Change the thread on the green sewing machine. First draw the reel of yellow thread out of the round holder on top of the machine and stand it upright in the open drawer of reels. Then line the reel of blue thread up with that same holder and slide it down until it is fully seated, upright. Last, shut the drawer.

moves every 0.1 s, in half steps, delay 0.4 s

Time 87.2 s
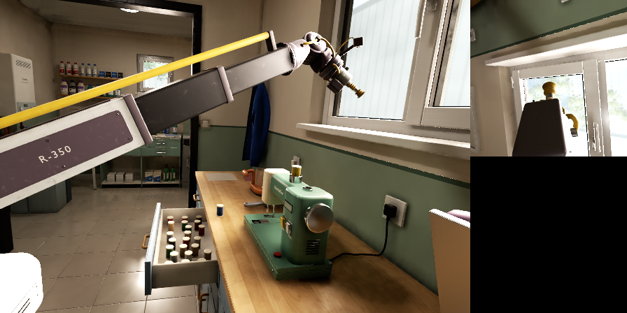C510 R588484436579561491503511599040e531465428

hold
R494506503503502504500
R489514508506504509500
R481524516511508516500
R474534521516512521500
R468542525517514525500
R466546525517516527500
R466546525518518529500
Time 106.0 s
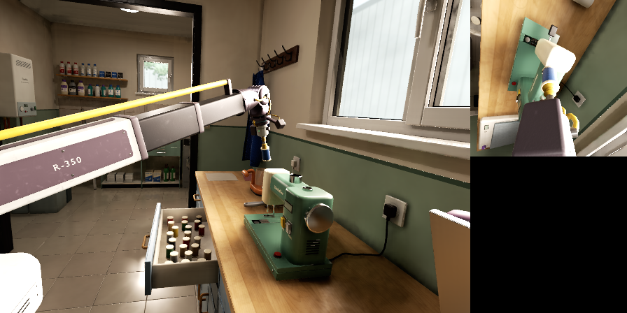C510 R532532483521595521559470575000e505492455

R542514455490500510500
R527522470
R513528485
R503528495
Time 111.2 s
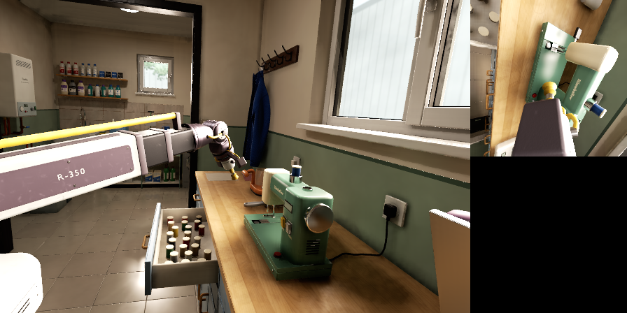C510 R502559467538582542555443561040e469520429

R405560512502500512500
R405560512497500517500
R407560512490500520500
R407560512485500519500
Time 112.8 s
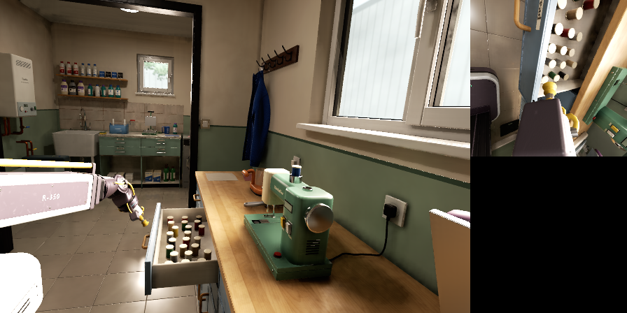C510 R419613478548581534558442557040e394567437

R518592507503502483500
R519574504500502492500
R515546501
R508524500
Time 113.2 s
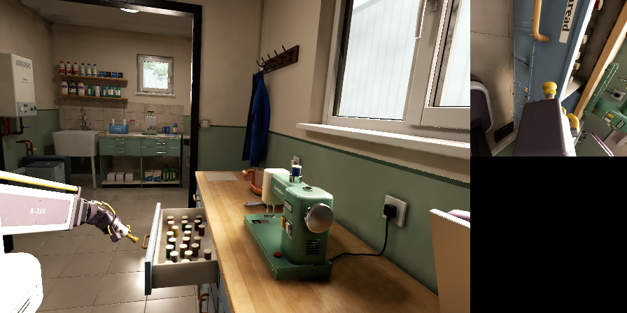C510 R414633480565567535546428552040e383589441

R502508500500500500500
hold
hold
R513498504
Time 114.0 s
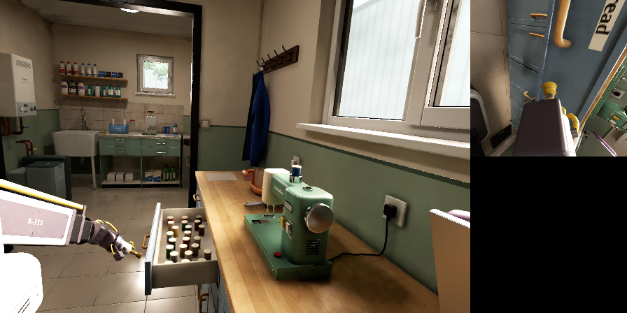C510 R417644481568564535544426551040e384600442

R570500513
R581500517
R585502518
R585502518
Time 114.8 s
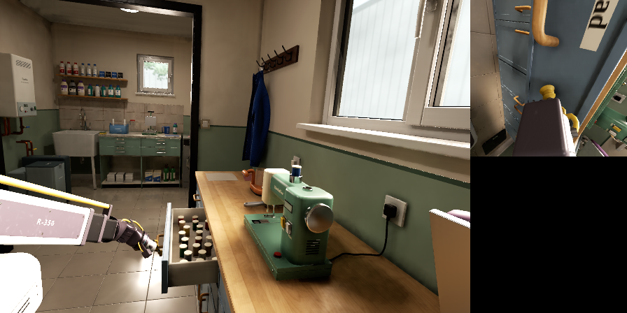C510 R441644486568565535544426551040e403601447

R587502520
R587502520
R585504518
R581502517
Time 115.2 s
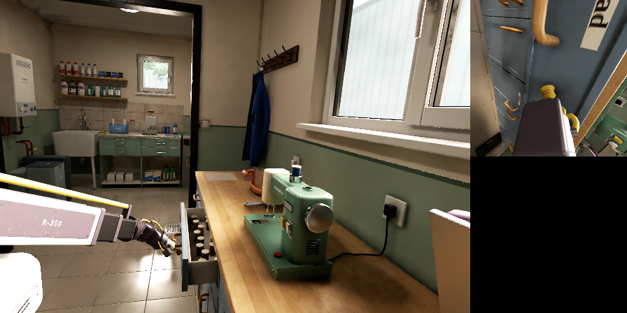C510 R460644490568565535544426551040e421601452

R572502515
R553502512
R538502509
R528502507
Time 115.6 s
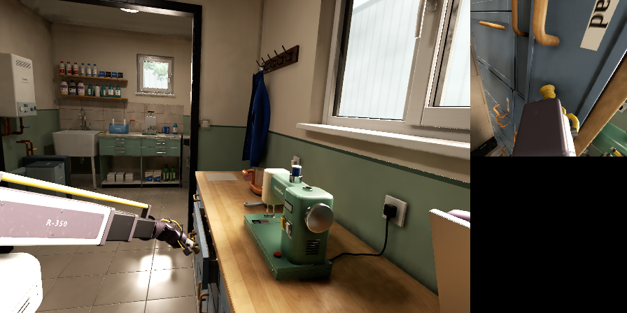C510 R477644494568565535544426551040e436602456

R525502505
R525502505
R523502506
hold
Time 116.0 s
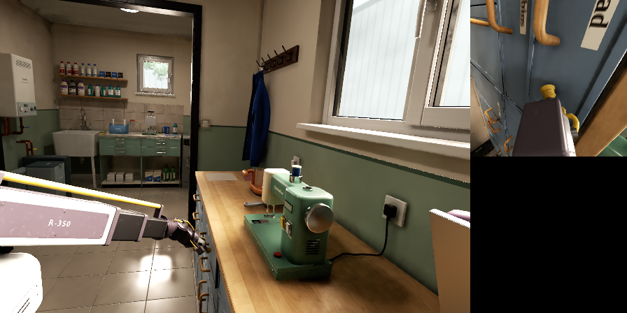C510 R485644495568564535544426551040e443602458

R518504507
R520504506
R519504504
R515502505
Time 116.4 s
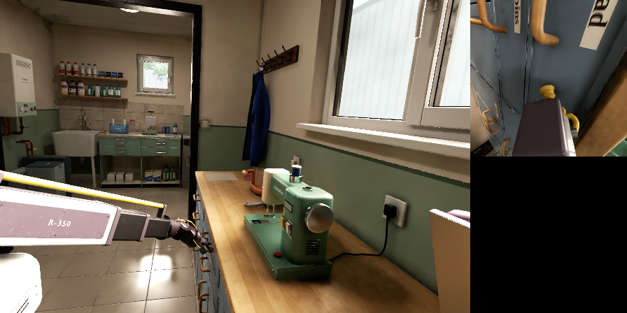C510 R487644496568564535544426551040e445602459

R500498500
R477490496
R447472490
R422458487
R413442484
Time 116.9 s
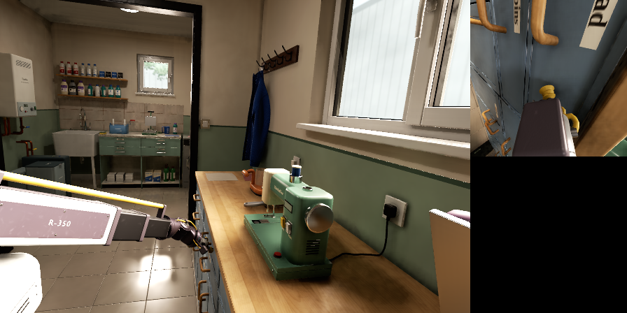C510 R487644496568564535544426551040e444602458

R418430485
R426428486
R435432488
R453450491
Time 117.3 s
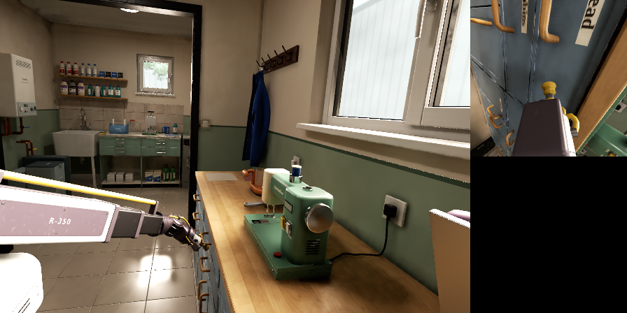C510 R478638494568564535544426551040e436597456

R472466493
R487484494
R498496498
R502500500
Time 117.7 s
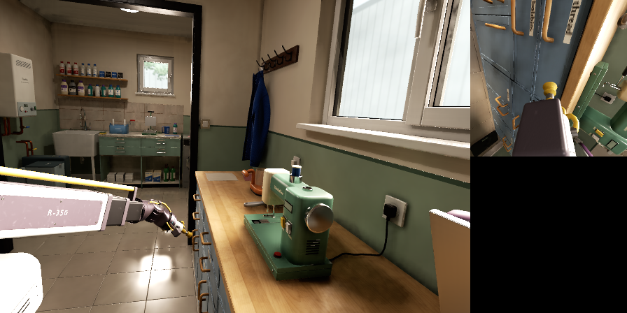C510 R461624491568565535544426551040e422584451

hold
hold
hold
hold
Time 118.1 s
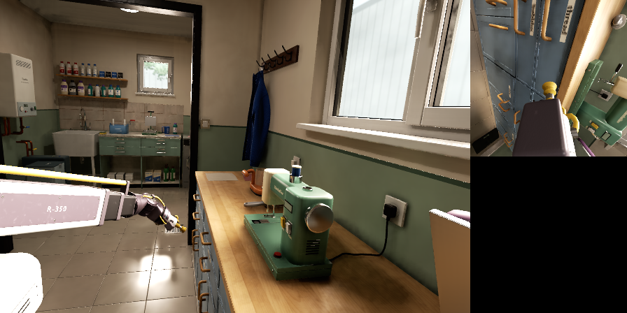C510 R457619490568565535544426551040e418580450

hold
hold
hold
hold
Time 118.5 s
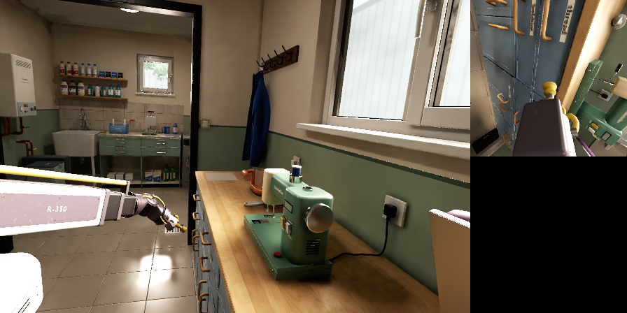C510 R457619490568565535544426551040e418580450

hold
hold
hold
hold
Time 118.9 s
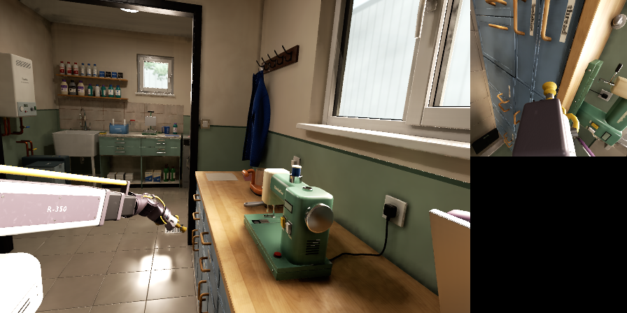C510 R457619490568565535544426551040e418580450

done
